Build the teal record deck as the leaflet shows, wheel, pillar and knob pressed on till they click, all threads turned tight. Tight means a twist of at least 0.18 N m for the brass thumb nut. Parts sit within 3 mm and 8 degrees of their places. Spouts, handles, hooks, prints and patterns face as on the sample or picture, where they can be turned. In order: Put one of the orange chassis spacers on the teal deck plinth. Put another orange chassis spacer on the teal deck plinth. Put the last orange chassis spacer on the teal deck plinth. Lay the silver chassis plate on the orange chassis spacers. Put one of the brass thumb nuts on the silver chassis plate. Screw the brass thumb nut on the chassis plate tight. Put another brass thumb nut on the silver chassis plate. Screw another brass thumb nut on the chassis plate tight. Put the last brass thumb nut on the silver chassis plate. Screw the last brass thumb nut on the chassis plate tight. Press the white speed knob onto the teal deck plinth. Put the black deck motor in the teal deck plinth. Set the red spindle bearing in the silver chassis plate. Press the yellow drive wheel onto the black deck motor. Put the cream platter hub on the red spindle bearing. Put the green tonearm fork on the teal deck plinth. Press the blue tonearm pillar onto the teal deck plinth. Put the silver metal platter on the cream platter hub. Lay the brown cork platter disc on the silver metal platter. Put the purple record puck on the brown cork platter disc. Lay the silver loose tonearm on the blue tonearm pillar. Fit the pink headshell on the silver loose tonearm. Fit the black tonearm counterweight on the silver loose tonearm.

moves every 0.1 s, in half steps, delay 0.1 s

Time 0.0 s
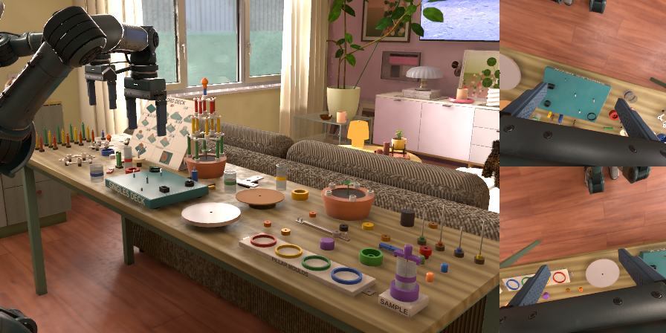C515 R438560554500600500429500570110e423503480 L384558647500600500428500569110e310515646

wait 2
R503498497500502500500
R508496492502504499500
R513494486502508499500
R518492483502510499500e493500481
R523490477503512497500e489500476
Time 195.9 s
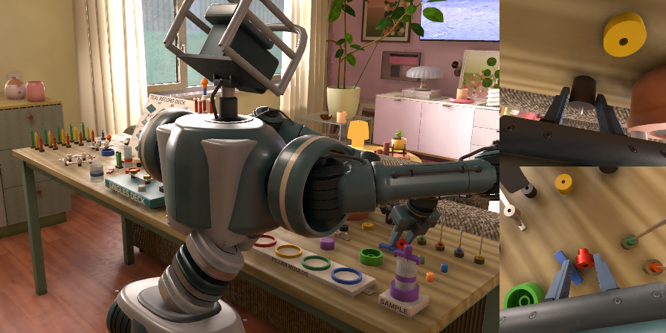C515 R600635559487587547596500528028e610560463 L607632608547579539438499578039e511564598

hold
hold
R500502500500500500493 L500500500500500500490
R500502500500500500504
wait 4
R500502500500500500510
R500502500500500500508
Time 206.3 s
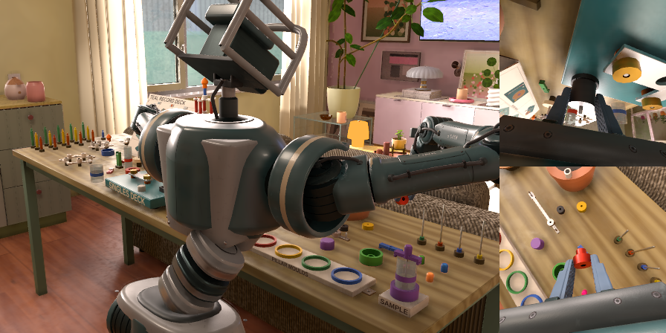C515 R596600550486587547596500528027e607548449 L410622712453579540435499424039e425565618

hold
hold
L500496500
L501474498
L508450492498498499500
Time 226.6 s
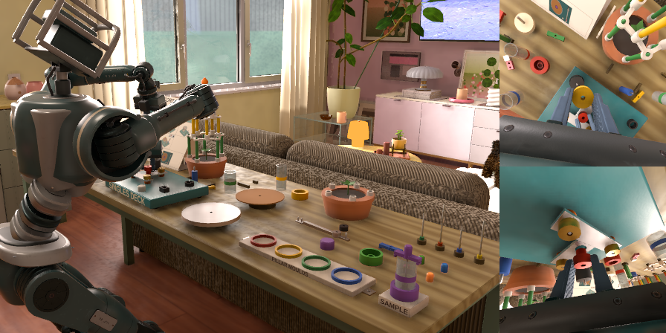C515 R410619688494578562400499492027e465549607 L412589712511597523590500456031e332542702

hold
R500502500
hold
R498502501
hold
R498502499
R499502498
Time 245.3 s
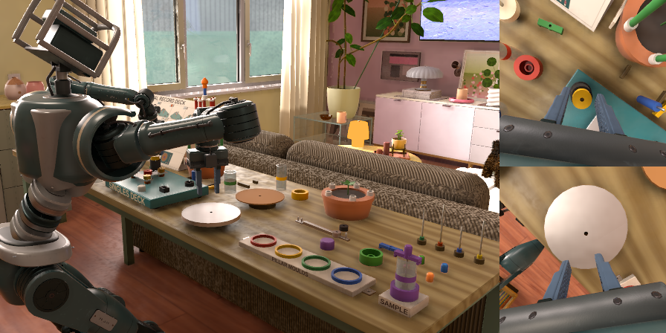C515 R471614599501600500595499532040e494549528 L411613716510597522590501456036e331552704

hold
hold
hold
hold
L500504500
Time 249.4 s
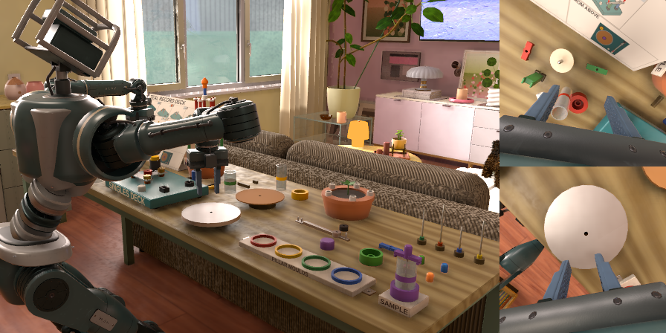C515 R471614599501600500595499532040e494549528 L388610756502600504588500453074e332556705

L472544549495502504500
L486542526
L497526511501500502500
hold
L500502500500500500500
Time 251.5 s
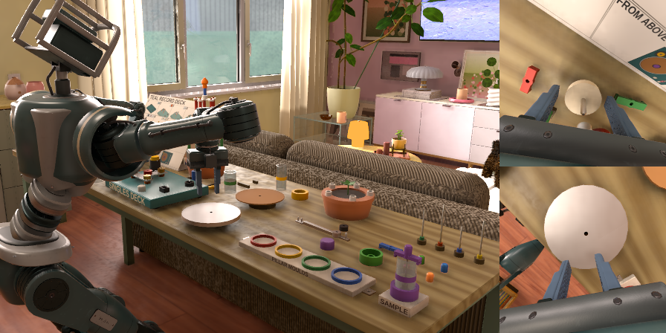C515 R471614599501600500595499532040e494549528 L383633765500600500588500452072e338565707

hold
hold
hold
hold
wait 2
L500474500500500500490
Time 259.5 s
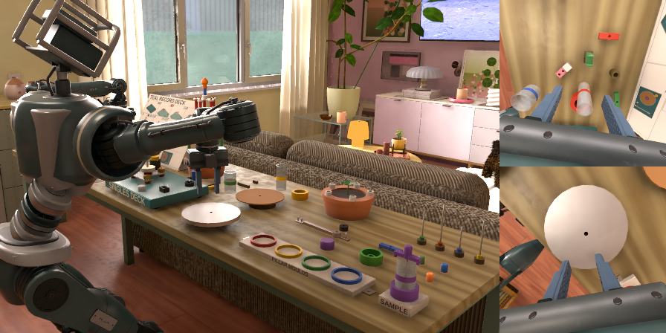C515 R471614599501600500595499532040e494549528 L367611753500600499579500561064e314557701

L483548529501484502500
L495532512
hold
L502500501502500499500
hold
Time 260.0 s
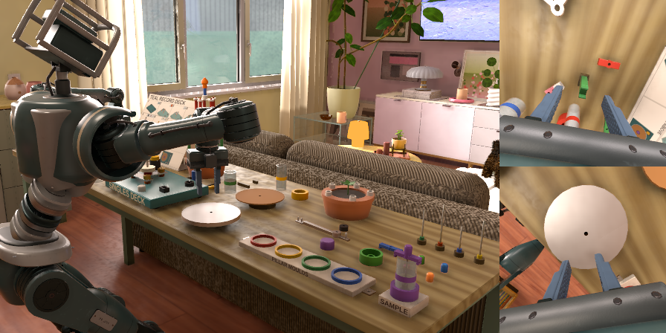C515 R471614599501600500595499532040e494549528 L363619759499600499573501569064e316559702

L500500500
hold
L500500500500500500469
hold
hold
hold
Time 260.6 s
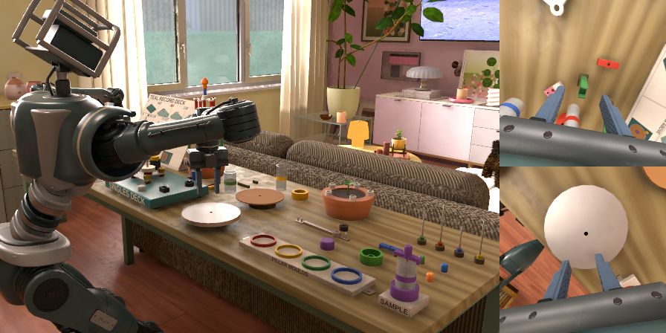C515 R471614599501600500595499532040e494549528 L363619759500600500572500569048e316559702

hold
hold
L500508500
L500526500
L500540500
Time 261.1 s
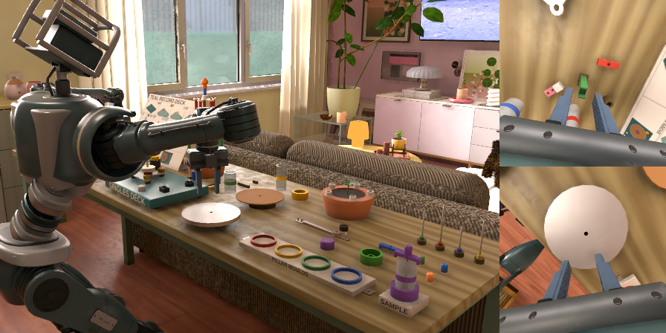C515 R471614599501600500595499532040e494549528 L363620759500600500572500569033e316559702

L500540500
L500534500
L502526499
L502518499
hold
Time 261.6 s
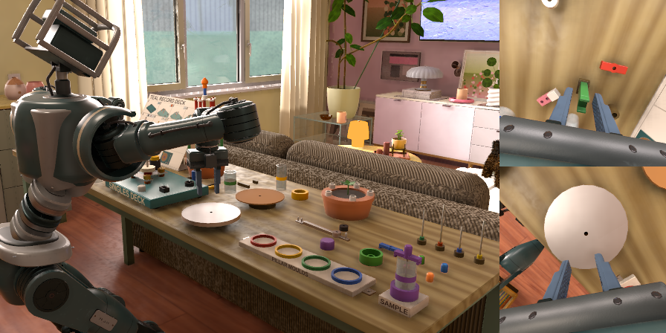C515 R471614599501600500595499532040e494549528 L363630759500600500572500569033e317562702

hold
L500500500
hold
L500500500500500500474
hold
hold
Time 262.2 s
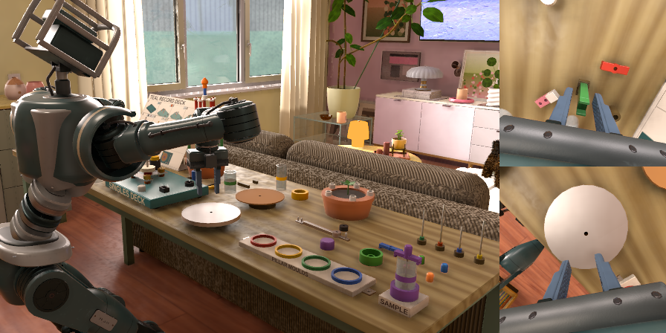C515 R471614599501600500595499532040e494549528 L363630759500600500572500569026e317562702

hold
hold
hold
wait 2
L499472498500504500500
L497440490500512500500
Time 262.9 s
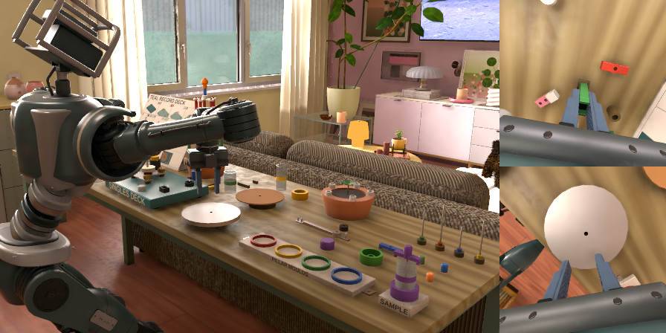C515 R471614599501600500595499532040e494549528 L363630759499600500573501569013e316561702

L496418470500528500500
L494410446500546500500
L496410424498560501500
L504420408498570501500
L521440395498578501500
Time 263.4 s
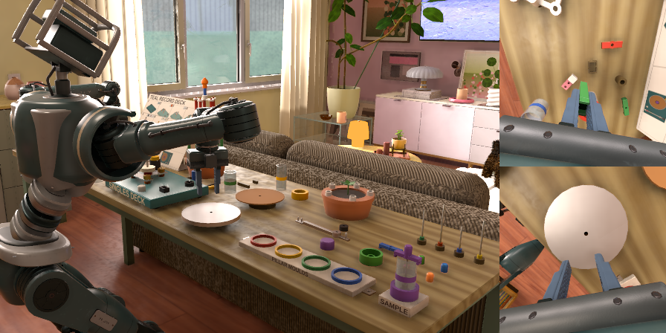C515 R471614599501600500595499532040e494549528 L363607746500600500594500535013e305559697

L538460388498584501500
L554478386498588501500e499490498
L563490388498590501500e514484507
L566498391498592501500e524482512
L569506394498592501500e536478517
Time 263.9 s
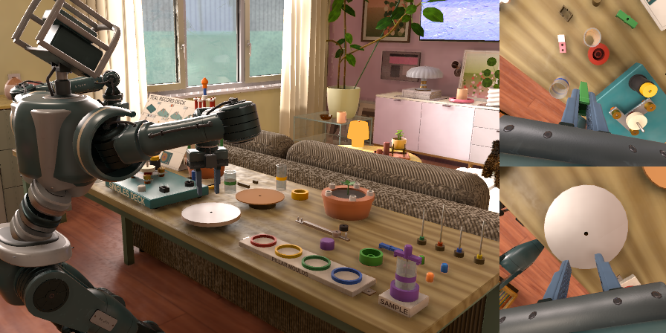C515 R471614599501600500595499532040e494549528 L375598716499600501589501455013e305556697

L572508398498592501500e551474521
L574510399498592499500e568472523
L577514400498592499500e577470523
L580516399498592501500
L585518400498590501500
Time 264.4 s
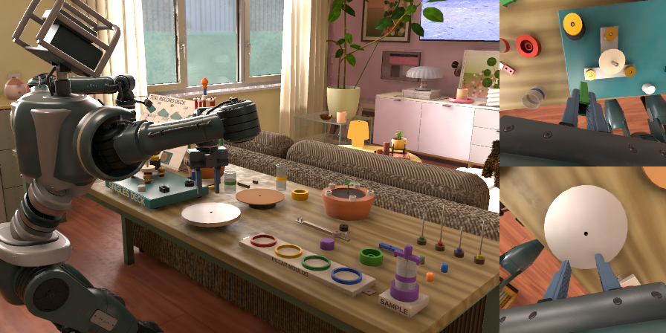C515 R471614599501600500595499532040e494549528 L395601688500600501523501403013e325548703

L587522402498588499500
L587522402498584499500e627484501
L586522404498578501500e630486490
L583524409498568501500e625496481
L577528417498558499500e615508473
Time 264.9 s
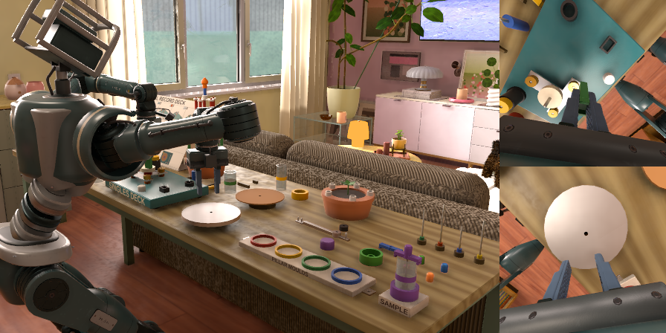C515 R471614599501600500595499532040e494549528 L418606662499600501447501415013e360544701

L556536437498544499500e585516477
L535540460498528499500
L518528481498514499500
hold
hold
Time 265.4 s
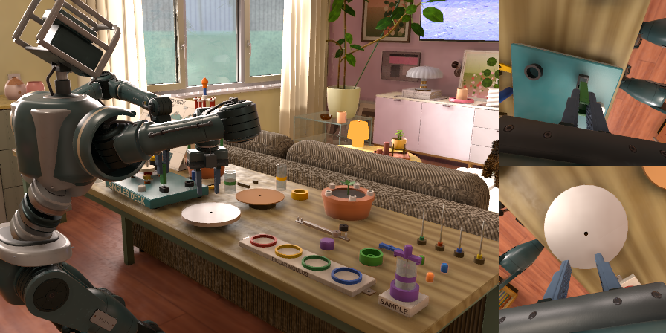C515 R471614599501600500595499532040e494549528 L429614650500600500424500435013e373548698

hold
L500502500
L500506500
L500510500
L500512500
L500512500
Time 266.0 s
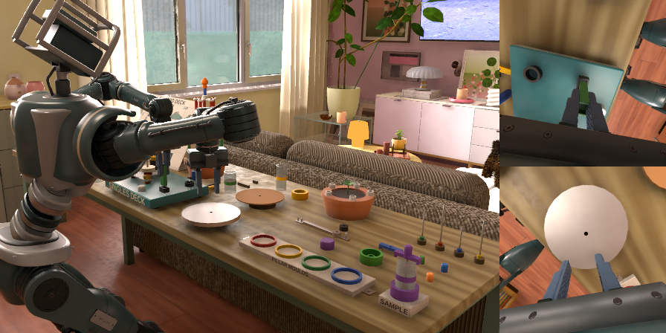C515 R471614599501600500595499532040e494549528 L429615651500600500424500435013e373549698

L500510500
L500510500
L500512500
L500512500
L498514501
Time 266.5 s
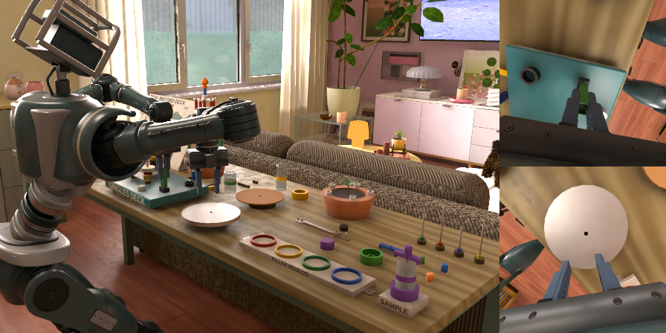C515 R471614599501600500595499532040e494549528 L429618651500600500424500435013e373550698

L498516501
L500516500
L500516500501500502500
L498518501
L498516501
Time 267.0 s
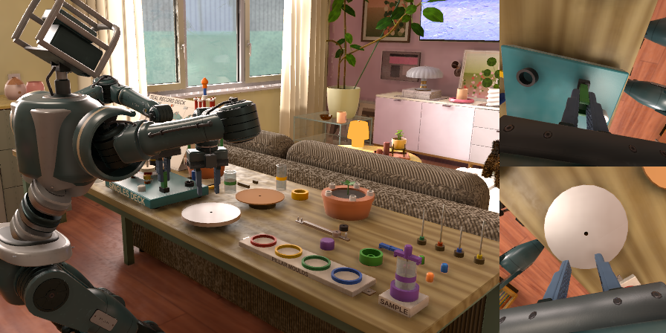C515 R471614599501600500595499532040e494549528 L430620651500600500424500435013e374551698

L500500500
hold
hold
hold
hold
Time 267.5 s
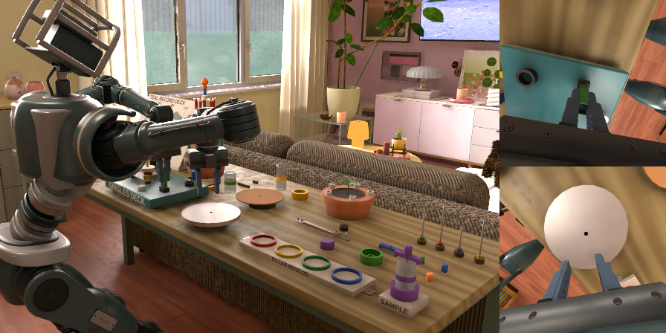C515 R471614599501600500595499532040e494549528 L430620651500600500424500435013e374551698

hold
L500500500500500500518
L498500501
hold
L500500500
L500498500
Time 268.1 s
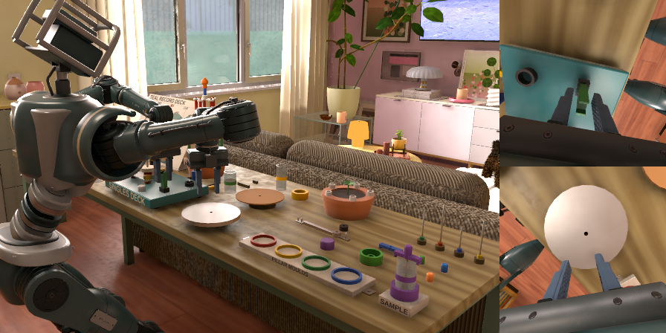C515 R471614599501600500595499532040e494549528 L429620651500600500424500435031e374551698

L500478500
L501454504500502500500
L514450529500516500500
L527458563500534500500
L539476589500550500500
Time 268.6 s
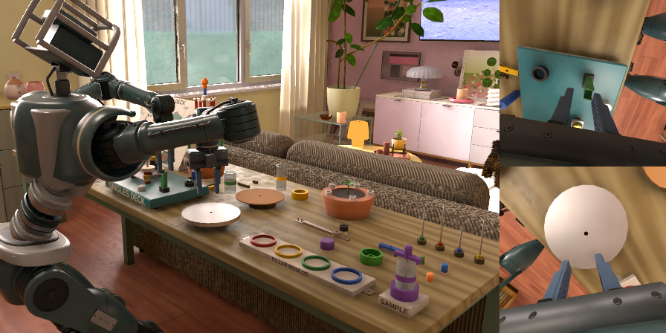C515 R471614599501600500595499532040e494549528 L432610657500600500416500445031e371548699

L545494606500562500500
L546506610500570500500
L546508610501572498500e504514501
L544510602501564498500
L541514590502554499500
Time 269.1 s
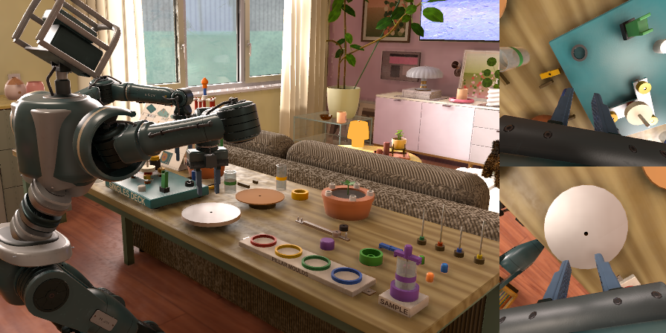C515 R471614599501600500595499532040e494549528 L444611687500600500400500504031e371553700

L530528564502538499500
L516536537502524499500
L506526515502512499500
L503508503
hold
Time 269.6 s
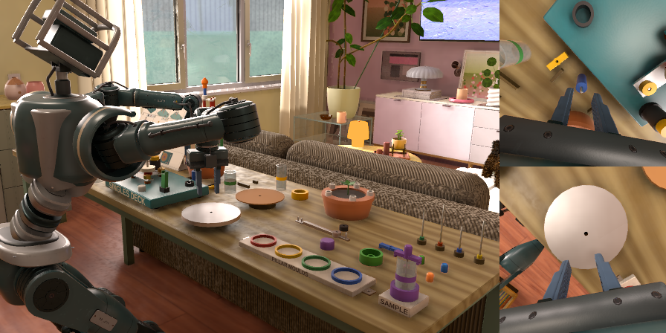C515 R471614599501600500595499532040e494549528 L449617696499600501403499524031e374557699

L500500500500500500500
hold
L500504500500500500512
L502520499
L504538499
L502544499498500499500
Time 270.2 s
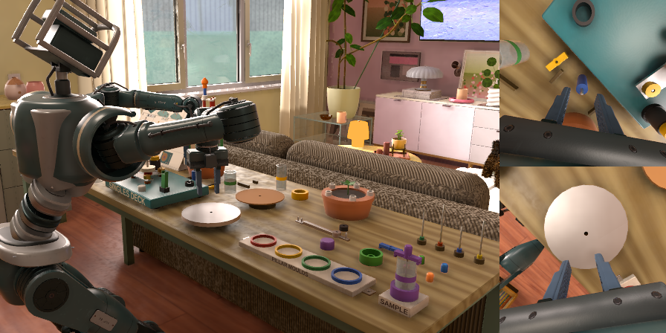C515 R471614599501600500595499532040e494549528 L449621696499600501403499524043e375560699

L500540500
L500536500
L502532499
L500526500
L500518500
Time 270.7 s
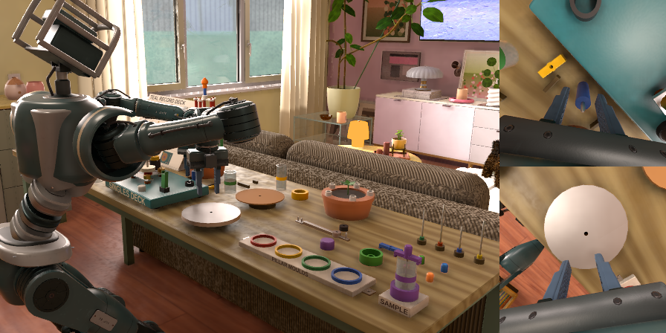C515 R471614599501600500595499532040e494549528 L449631696500600500403500524043e375564699

L500510500
hold
hold
L500500500500500500468
hold
hold
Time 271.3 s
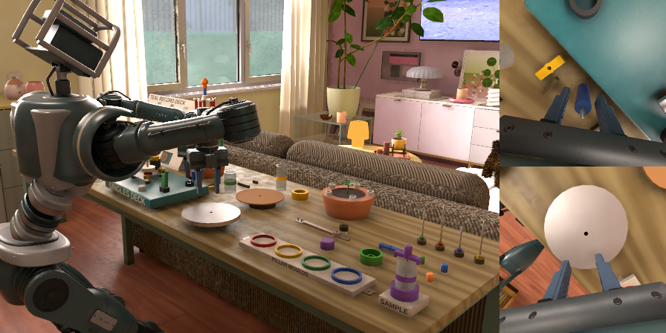C515 R471614599501600500595499532040e494549528 L449632696500600500403500524033e375565699

hold
hold
hold
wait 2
L500476500
L499450496
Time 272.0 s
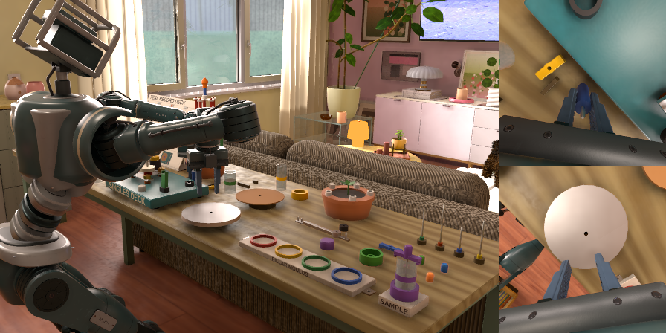C515 R471614599501600500595499532040e494549528 L449631696500600500403500524021e375564699

L498432476500498500500
L499426451500496500500
L499432426501496502500
L496444408501496502500
L494468402500496500500e515470488
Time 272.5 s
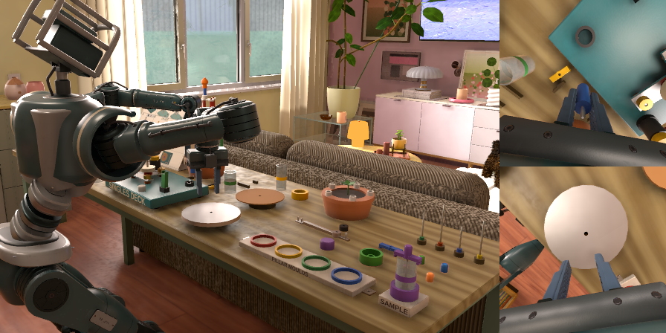C515 R471614599501600500595499532040e494549528 L449613683500600500402500522021e376555698

L496492410498496501500
L498518440
L499536473
L498528492
hold
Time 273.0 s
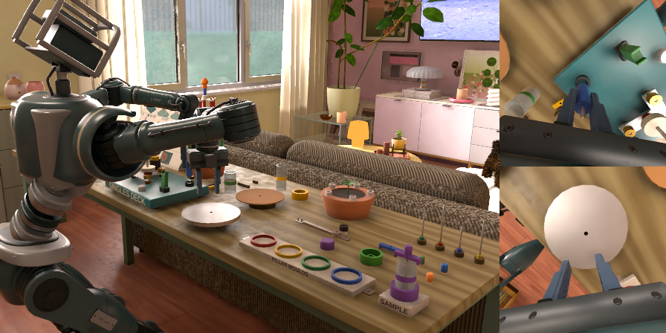C515 R471614599501600500595499532040e494549528 L448615667499600500402500519021e380555696

hold
hold
L501500502
L501504502
L500510500499498498500
L500512500
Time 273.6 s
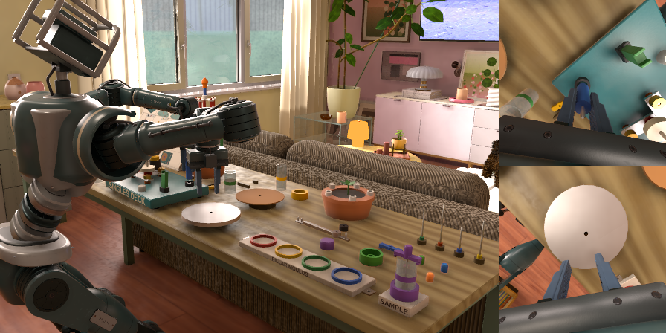C515 R471614599501600500595499532040e494549528 L448616667500600500402500519021e379555696

L501510502500500500500
L502510501
L502510499
L500510500
L500512500
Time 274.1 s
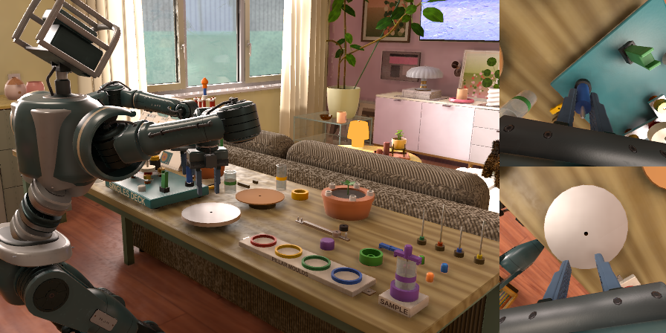C515 R471614599501600500595499532040e494549528 L448619667500600500402500519021e380557696

L500512500
L500510500
L500510500
L500512500
L500516500
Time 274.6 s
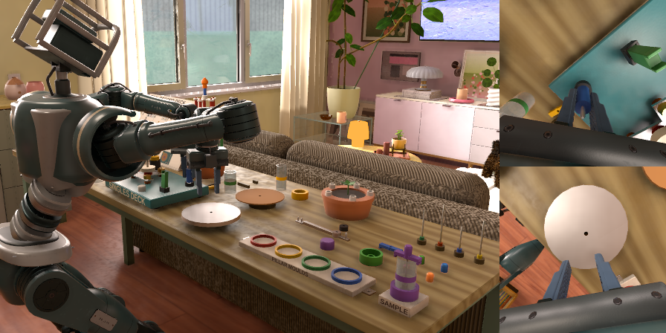C515 R471614599501600500595499532040e494549528 L448622667500600500402500519021e380558696

L500520500
L500524500
L498526501
L500526500
L500528500
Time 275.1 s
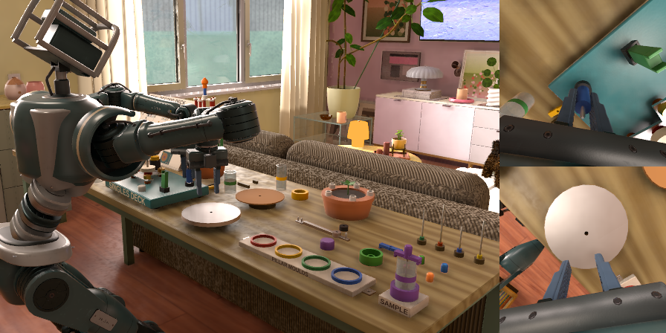C515 R471614599501600500595499532040e494549528 L448622667500600500402500519021e380558696

L500530500
L500532500
L502502501
L500502500
hold
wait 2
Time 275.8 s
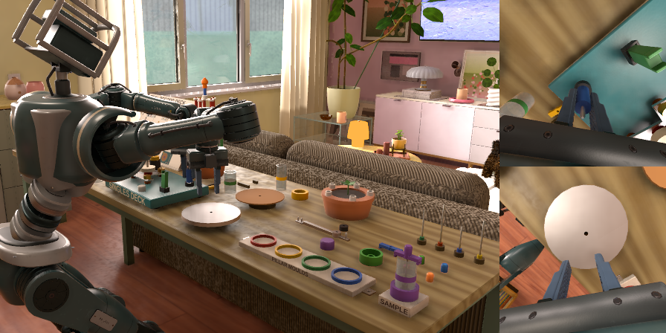C515 R471614599501600500595499532040e494549528 L448622667500600500402500519021e380558696

hold
R500502500 L500500500
L500496500
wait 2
L500496500498500501511
hold
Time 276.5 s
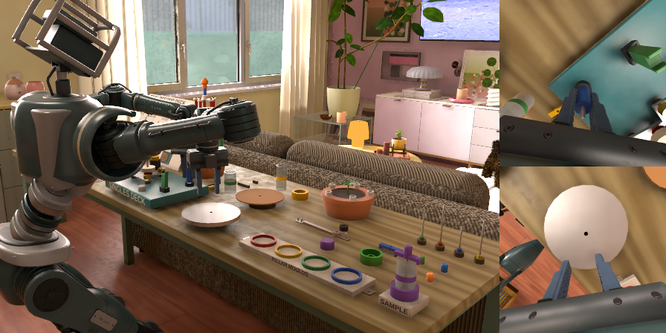C515 R471614599501600500595499532040e494549528 L448622667500600499402500519026e380558696

hold
hold
L500498500
L499478498
L497456497500496500500
L484442486500478500500
